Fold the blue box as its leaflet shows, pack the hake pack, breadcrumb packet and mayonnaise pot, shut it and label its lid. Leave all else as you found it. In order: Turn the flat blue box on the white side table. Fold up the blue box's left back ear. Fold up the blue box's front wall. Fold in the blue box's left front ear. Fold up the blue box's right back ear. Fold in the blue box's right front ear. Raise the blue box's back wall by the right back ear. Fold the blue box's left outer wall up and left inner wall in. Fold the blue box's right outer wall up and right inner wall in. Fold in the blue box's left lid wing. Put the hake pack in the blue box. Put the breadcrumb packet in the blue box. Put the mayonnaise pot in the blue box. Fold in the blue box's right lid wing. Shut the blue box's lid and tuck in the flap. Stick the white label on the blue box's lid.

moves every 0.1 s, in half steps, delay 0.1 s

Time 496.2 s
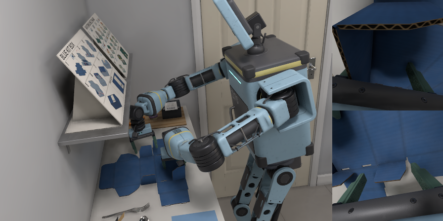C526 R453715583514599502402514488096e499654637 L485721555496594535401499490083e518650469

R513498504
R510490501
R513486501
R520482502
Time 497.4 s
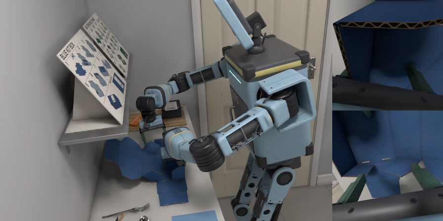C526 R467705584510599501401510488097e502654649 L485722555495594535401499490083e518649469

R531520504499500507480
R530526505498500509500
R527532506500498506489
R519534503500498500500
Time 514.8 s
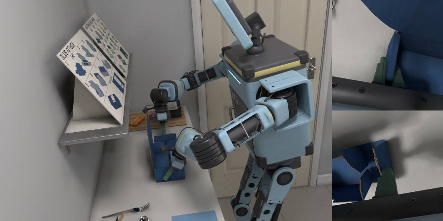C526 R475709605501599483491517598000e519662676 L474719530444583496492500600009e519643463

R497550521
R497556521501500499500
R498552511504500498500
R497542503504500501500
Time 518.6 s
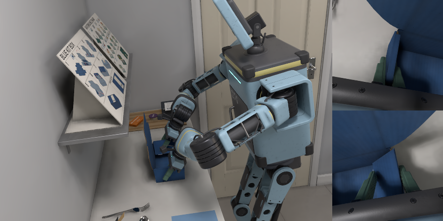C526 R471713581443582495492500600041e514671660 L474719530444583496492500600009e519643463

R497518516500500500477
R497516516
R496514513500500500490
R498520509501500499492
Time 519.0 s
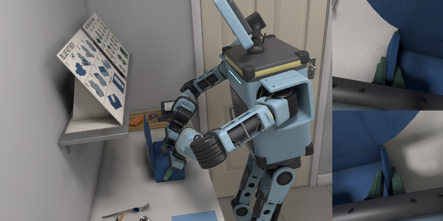C526 R471716584442581495492500600014e516671663 L474719530444583496492500600009e520643463

R496528507
R497536506
R497546503
R499542501
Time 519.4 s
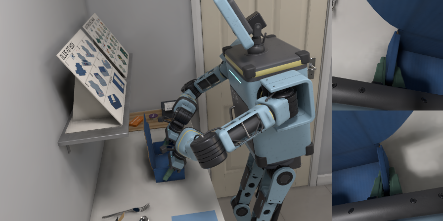C526 R471718584441581495492500600009e517672663 L474719530444583496492500600009e520643463

hold
hold
R497532503
hold
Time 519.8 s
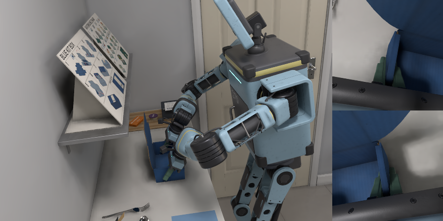C526 R471719584443582495492500600009e517673663 L474719530444583496492500600009e519643463

L497510497499498504517
L497506497
L496490499
L496460499
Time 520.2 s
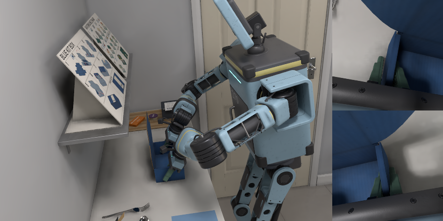C526 R471720584443582495492500600009e517673663 L474718530444583495491500600026e519643463

L496426499
L500404500
L502408486504502501474
L497434449513504498500
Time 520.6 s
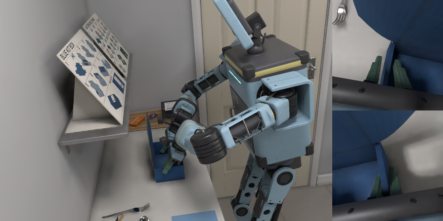C526 R471720584443582495492500600009e517673663 L475702530442582496492499600026e521633458

L490460416521506497500
L482468403525508496500
L464470417525508496500
L431478449522506496500
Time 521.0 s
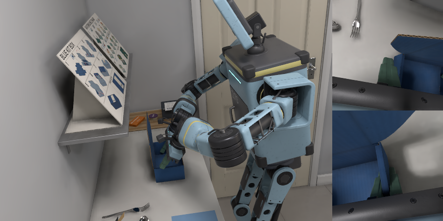C526 R471720584443582495492500600009e517673663 L473693514444582509496486599000e535629442

L410488484518506495500e491486508
L413494519512504495500
L443498543508502497500
L491502551
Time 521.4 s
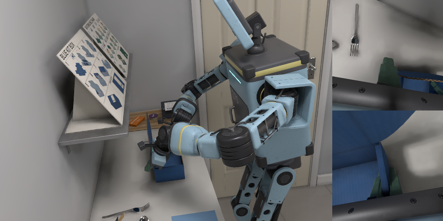C526 R471720584443582495492500600009e517673663 L456689511448582523499472596000e533626443

L532502545
L555502528
L563504519
L564504525497500500500
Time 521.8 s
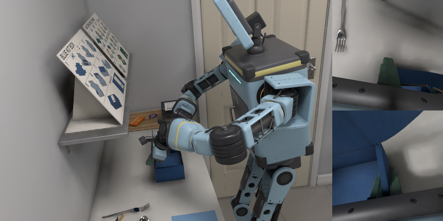C526 R471720584443582495492500600009e517673663 L464689519448582524499471596000e534627442

L556504539496500502500e491500508
L543502554495498503500
L525502565493498502500
L502500569492498500500
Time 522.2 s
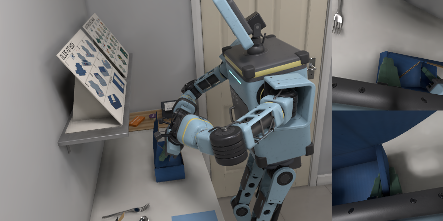C526 R471720584443582494491500600009e517673663 L475689528446581521499474597000e529628447

L479502565490498502500
L461502556490498502500
L447502541493498502500
L438502525493498502500
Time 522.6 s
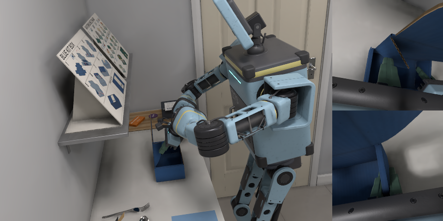C526 R471720584444582494491501600009e517673663 L471689540444582514497481598000e519628461

L455502511493498502500
L507500498
L553502489497500500500
L575504482500500500500e518494471
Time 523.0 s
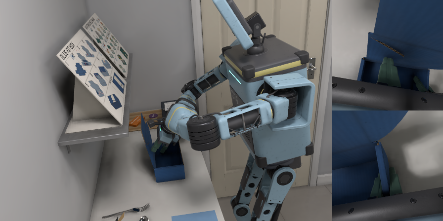C526 R471720584444582495491500600009e517673663 L466689542443582510496485599000e517627464

L567504482
L535502488
hold
hold
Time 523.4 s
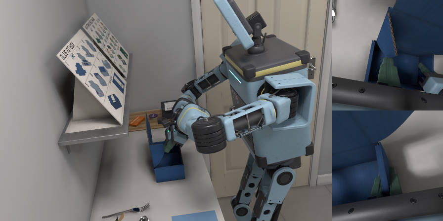C526 R471720584444582495491500600009e517672663 L479689539443581510496485599000e520626459

hold
hold
hold
L496504502
hold
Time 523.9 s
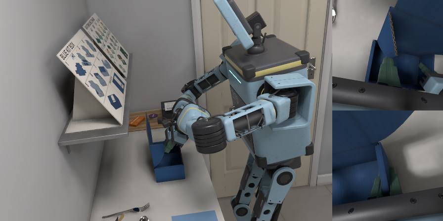C526 R471720584444582495491500600009e517673663 L479689539443582510496485599000e520627459

hold
hold
R497502500500500500500
hold
hold
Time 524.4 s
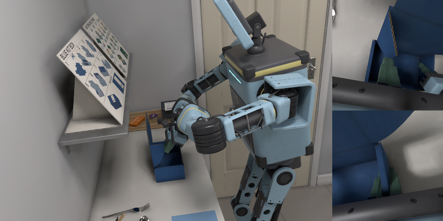C526 R471720584445583495491500600009e517673663 L479689539443582510496485599000e520627459

hold
hold
R500502500500500500517 L511500502506492487540
R500498500500500500500 L521496503513482477540
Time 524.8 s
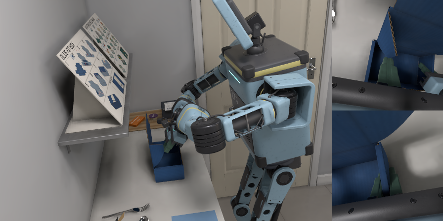C526 R470720584444583495491500600009e517673663 L479689539444582510495485599000e520626459

R501472501500500503500 L526494504513478474540
R503444503 L526494504514478472540
R506418503 L526494507514478472540
R509410508501500499540e479462505 L524494506514478472535
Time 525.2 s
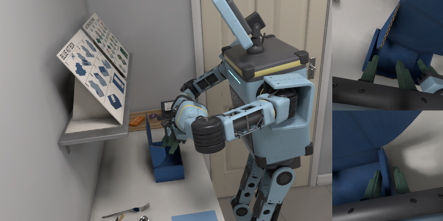C526 R471711585443582495491500600026e515669664 L485686540459591512476477594052e521626459

R508444539504492493540e497458540 L525494509516478474500
R503484575508484488540e522462574 L523494510514478475500
R501506595509482487527e539464586 L522494512513480474500
R501506598509482487500e544460583 L522490512514480472500
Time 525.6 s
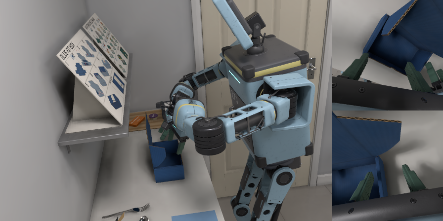C526 R472700593447584494485497599069e516662672 L489685541473595516458474587080e521626458

R500510596511482485500e548458575 L523492510516478474500
R501510595511480485500 L523494507516478474500
R501508595511480485500 L523494507514478472500
R502510596511482485500 L525494509513478474500
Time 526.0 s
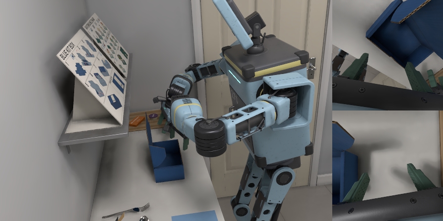C526 R472702614456590494471492595081e526653689 L494683544489597523440475576080e522628457

R500510596511482485500 L523492510514478475500
R500510596511482485500 L525492509516480474500
R501508595511480485500 L523492507514480472500
R501506589509482487500 L523492507513478474500
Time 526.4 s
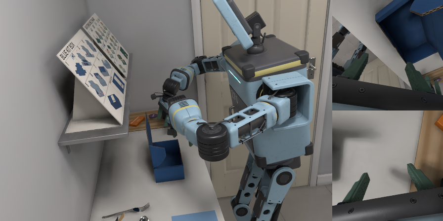C526 R472704635467594495457489589081e537646699 L500681546504594533424481562080e523630455

R500504557507490493500 L525492509514478475500
R501504520 L525490509516478474500
L523492507516478474500
L520492507514480475500
